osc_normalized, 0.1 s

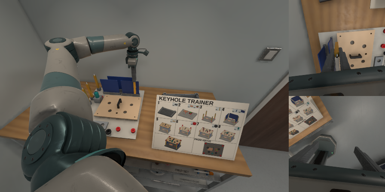R 467 -233 415, 0 0 -100, 0 -100 0, 128. L 518 613 192, -1 1 -100, -71 -70 0, 15. Base. Head 47 41. Camera 112 64 628, 51 56 -66, 74 -68 0

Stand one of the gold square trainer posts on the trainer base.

[0.000, 0.000, 0.000, 0.000, 0.000, 0.000, -1.00, 0.120, -0.094, -0.008, 0.000, 0.000, 0.000, 1.00, 0.000, 0.000, 0.000, 0.000, 0.000]
